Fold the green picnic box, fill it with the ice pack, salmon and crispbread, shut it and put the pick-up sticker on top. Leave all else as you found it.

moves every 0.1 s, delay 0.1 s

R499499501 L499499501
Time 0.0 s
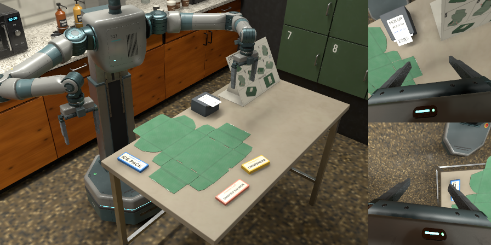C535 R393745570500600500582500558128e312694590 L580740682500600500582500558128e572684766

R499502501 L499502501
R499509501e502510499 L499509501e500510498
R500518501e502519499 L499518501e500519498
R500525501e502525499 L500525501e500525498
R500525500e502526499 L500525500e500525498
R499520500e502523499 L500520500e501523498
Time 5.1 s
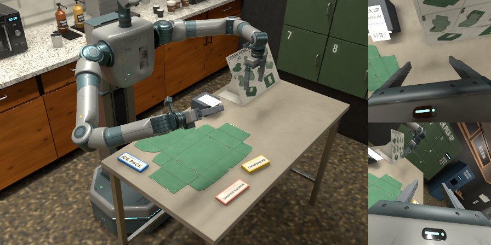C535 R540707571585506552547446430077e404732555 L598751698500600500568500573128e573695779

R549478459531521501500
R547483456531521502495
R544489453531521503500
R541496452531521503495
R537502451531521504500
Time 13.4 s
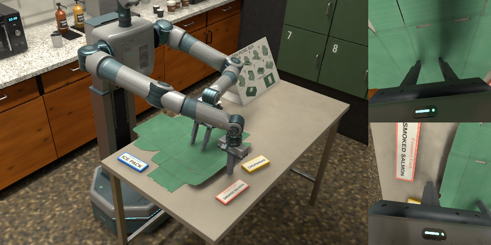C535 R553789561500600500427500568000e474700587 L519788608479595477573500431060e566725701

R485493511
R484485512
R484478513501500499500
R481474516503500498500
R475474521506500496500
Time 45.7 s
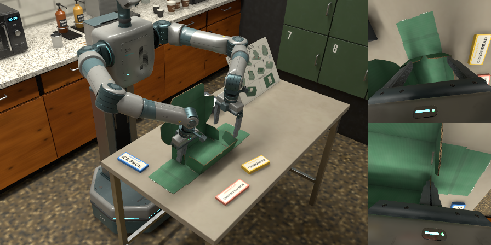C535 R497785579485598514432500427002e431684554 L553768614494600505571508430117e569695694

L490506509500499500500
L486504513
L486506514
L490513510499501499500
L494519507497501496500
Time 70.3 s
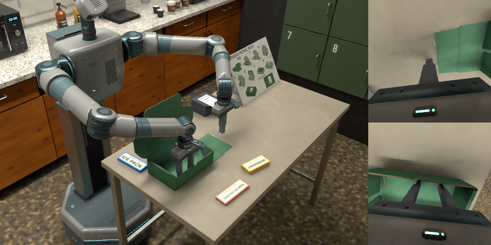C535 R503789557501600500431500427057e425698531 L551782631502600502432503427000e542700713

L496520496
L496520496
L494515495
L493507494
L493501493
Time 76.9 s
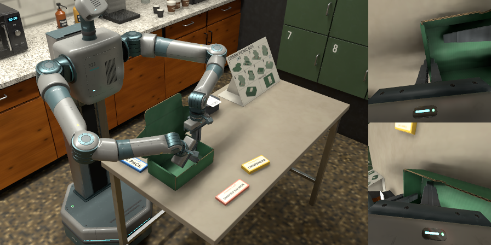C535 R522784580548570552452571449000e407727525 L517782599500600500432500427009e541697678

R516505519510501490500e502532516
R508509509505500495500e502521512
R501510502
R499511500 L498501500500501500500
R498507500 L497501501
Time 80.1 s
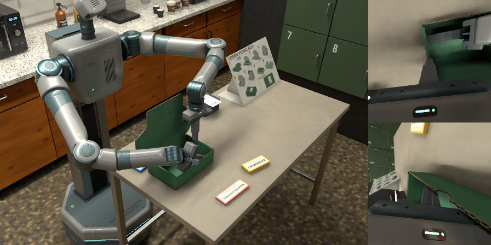C535 R527787585557556560462583458000e407737530 L515769599500600500432500427000e541691679

R487481487498499502500e491483485 L513474513e503483518
R476471476496499503500e483472477 L526469526499500500517e503482534
R467459470492500507500e483453470 L535473539
R464454468488500511500e488442472 L541477543500499500509
R465451466485500514500e494434476 L544481543
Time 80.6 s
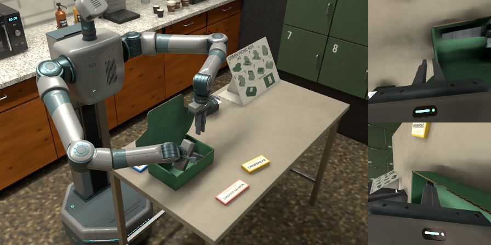C535 R520777577553563557457578454000e400723520 L525760607500600500432500427029e543684693

R465453464485501515510e495435481 L545482542500499500510
R466462465491507514507e485450483 L545483543
R467472466498515511507e476467484 L542483541
R468480469503520508500e467479484 L528487529
R469482469505522507504e464482485 L513493514
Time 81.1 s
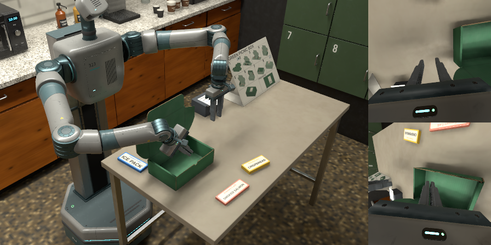C535 R507761564544579543441562448009e394704513 L543753624499600499432499426038e543682710

R470483469505522506500
R471483468505523506504
R471484469505523506500
R470484470505523506504
R469485470505523506500
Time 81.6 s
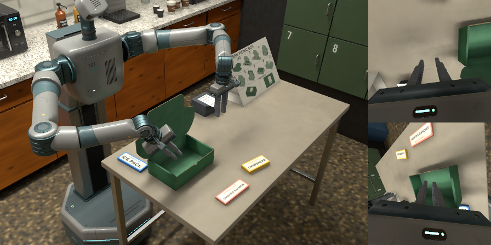C535 R493753549550580532421558479021e375695506 L546752627500600500432500426038e542682713

R469487469505523507504e468485494
R470488468505522507500e471484496
R470491468505522506504
R470492469505523506500
R469495468505523506504 L499499501
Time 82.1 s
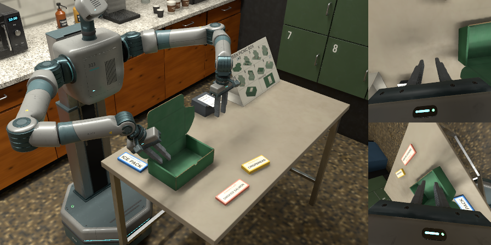C535 R482748537552583522415551509029e363690505 L546752627500600500432500426038e542682713

R469496467505523506500
R469498467505523506504
R469499467505523507500
R469499468505522507504e479494501
R469499470505522507500e479493501
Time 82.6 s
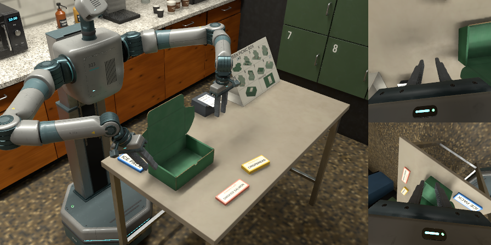C535 R467747521549586510420541545041e348687505 L546752627500600500432500426038e542682713

R470500473505523506505e483492502
R472501480505523506500e487494502
R475502487505523506504
R479501497504523506500
R481503505504523507504
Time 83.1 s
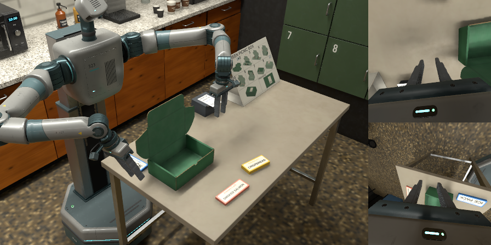C535 R455747512543590501437529572050e341685506 L546752627500600500432500426038e542683713

R484505516505523507500
R488506524505523506504
R491507533505523506500
R492507538505523506504
R493508542505522506500
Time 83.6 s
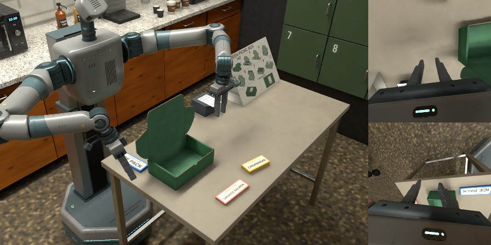C535 R450750518535594495461520590058e343684505 L546752627500600500432500426038e542683713

R493508543505522506504
R493508544505522506500
R493508544505523506504
R493508544505523507500
R493508544506523507504e539497502
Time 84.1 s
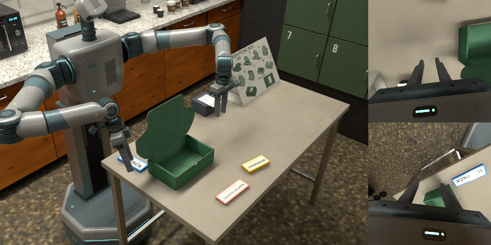C535 R447753537524597491492511599070e355683505 L546752627500600500432500426038e542683713

R493508544506523506500e541497505
R493508545506523506504
R493508545505523506500
R493507545505523506504
R493507545505523506500
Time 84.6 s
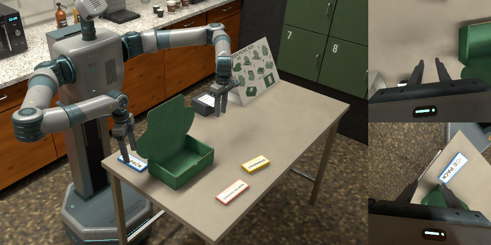C535 R445757556512599493526504597078e372682506 L546752628500600500432500426038e542682713

R493508545506522506504
R493508545506522506500
R493507542505521506500
R495505530504515504500
R497502515502508502500
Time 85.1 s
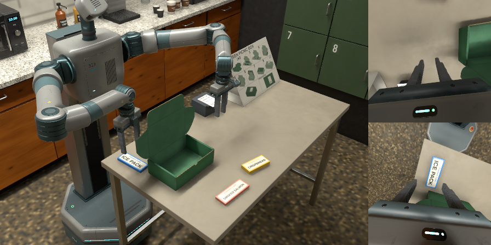C535 R443761575501600498556500583086e389684510 L546752628500600500432500426038e542682713

hold
R498499501
hold
hold
hold
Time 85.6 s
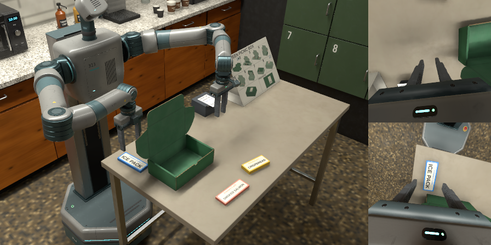C535 R442761579499600500562500579086e392685511 L546752628500600500432500426038e542682713

hold
hold
R498500499
L499499501
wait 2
R499499500 L498499500
hold
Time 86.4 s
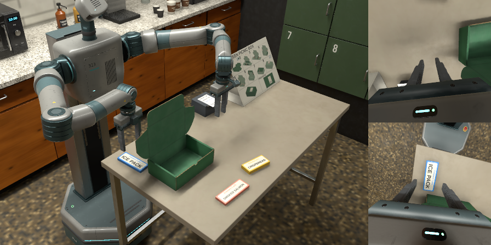C535 R442761579499600500561500579086e392685511 L546752628500600500432500426038e542682713

R499502500
R499518501
R500537502500500500497e505524500
R500550502
R500553502
R499547501
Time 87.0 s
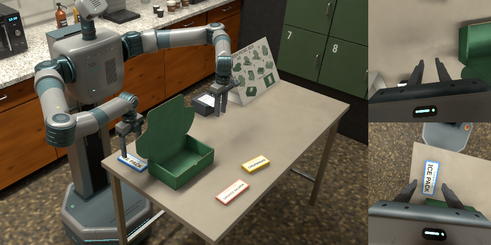C535 R443776579499600500562500579083e394694512 L546752628500600500432500426038e542682713

R499539501
R499527500
R499518500
hold
R498503500
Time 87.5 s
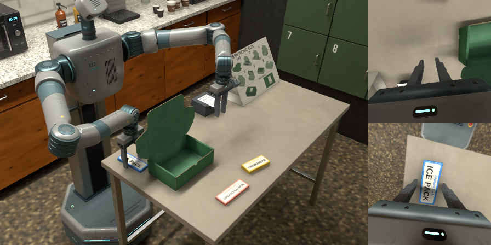C535 R443788579499600500562500579083e394703513 L546752628500600500432500426038e542682713

hold
hold
hold
R499499500500501500497
hold
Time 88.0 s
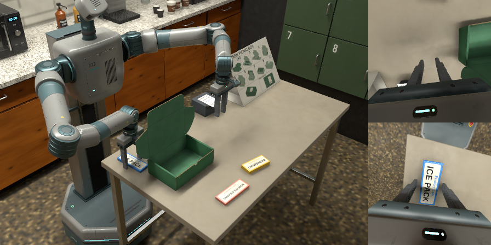C535 R442789579499600500562500579081e393704513 L546752628500600500432500426038e542682713

R499500500500500500497
hold
R499500501500500499497
hold
R499499500500500500497
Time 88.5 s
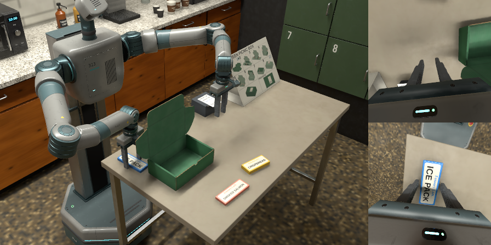C535 R443789579500600500562500579074e393704513 L546752628500600500432500426038e542682713

hold
R499499500500500500497
hold
R499499500500500500497
hold
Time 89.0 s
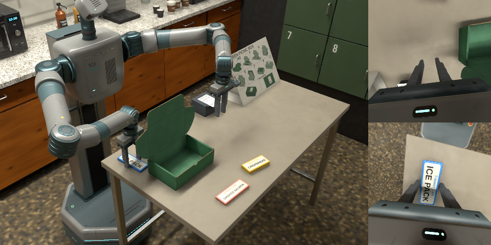C535 R443789579500600500562500579065e393704513 L546752628500600500432500426038e542682713

R499500500500500500497
hold
R498500500500500500497
R498499500
R498499500500500500497
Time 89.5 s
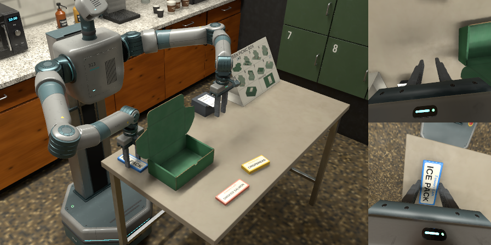C535 R443789579499600500562500579059e393704513 L546752628500600500432500426038e542682713

hold
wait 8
R499493500
R499481500
R499467500
R499457500e500470498
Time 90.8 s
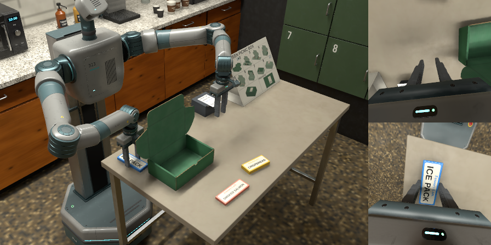C535 R442787579499600500562500579058e393703512 L546752628500600500432500426038e542682713

R499461501e499471497
R499475501
hold
hold
hold
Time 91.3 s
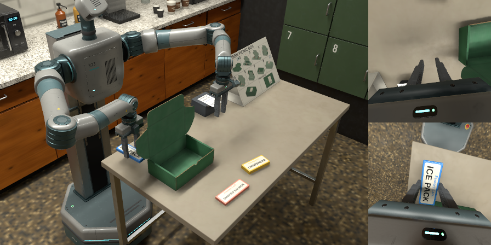C535 R442774579499600500562500579058e393693512 L546752628500600500432500426038e542682713

R499499500
R495488494 L502499500500496500503
R489469484500499500500 L509501499500489500500
R481459469500496499500 L515502498500482500504
R473463456500492499500 L518503498500478499500
